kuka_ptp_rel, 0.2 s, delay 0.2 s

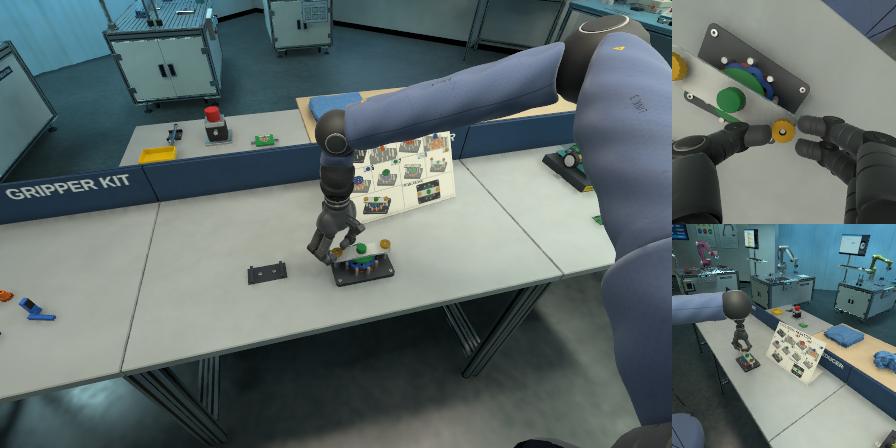R joints 98 35 -114 109 -69 -1 45, 703 -156 78, 0 0 -100, -48 88 0, 27, tips 0 -25 159, 15 24 160, -15 24 160. Torso joints 794. Base. Head -13 44. Camera 138 -24 753, 70 -16 -70, -23 -97 0

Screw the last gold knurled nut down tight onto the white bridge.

PTP_REL {A1 1.42, A2 -0.58, A3 -2.02, A4 -0.06, A5 1.61, A6 1.06, A7 -20.37}
GRIP(26.9)
